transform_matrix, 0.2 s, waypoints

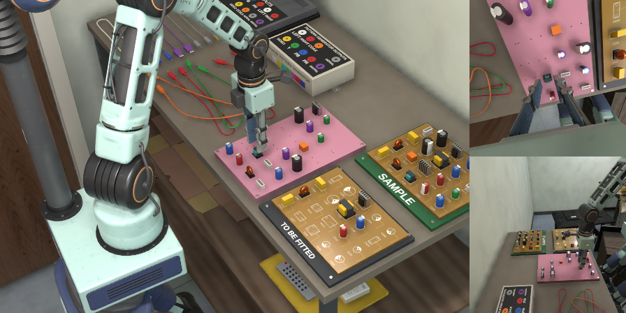R 409 184 52, 0 -1 -100, 7 -100 1, 31. Camera -176 -1094 1312, 28 68 -68, 89 -44 -7
matrix: 0.997 0.074 0.003 0.409 0.074 -0.997 -0.006 0.184 0.002 0.006 -1.000 0.052; gripper: 0.031

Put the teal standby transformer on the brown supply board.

matrix: 0.997 0.074 0.003 0.409 0.074 -0.997 -0.002 0.184 0.003 0.002 -1.000 0.049
